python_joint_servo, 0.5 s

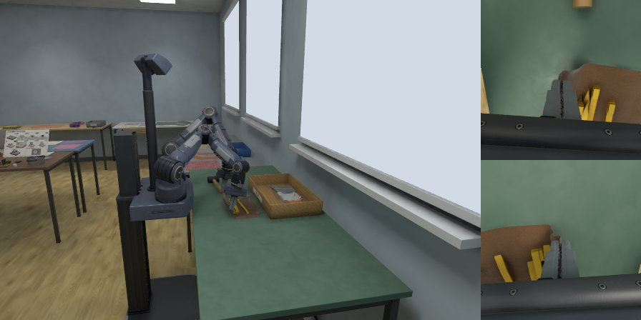R joints -55 85 -81 112 -115 -72 40, 372 -177 63, -23 0 -97, -97 -1 23, 2. L joints 1 48 27 111 -44 54 -31, 360 71 77, -21 0 -98, 98 1 -21, 2. Torso joints 595. Base. Camera 144 -1588 688, 19 95 -25, 98 -19 0
right.servo_j([-0.960, 1.478, -1.422, 1.963, -2.003, -1.251, 0.707])
right.gripper.move(0.002)
left.servo_j([0.025, 0.846, 0.472, 1.939, -0.764, 0.942, -0.537])
left.gripper.move(0.002)
torso.move(0.595)
base.move(0.000, 0.000, 0.000)

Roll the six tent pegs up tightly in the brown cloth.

right.servo_j([-0.864, 1.502, -1.413, 1.772, -2.121, -1.398, 0.816])
right.gripper.move(0.000)
left.servo_j([0.063, 0.930, 0.499, 1.742, -0.658, 1.138, -0.685])
left.gripper.move(0.000)
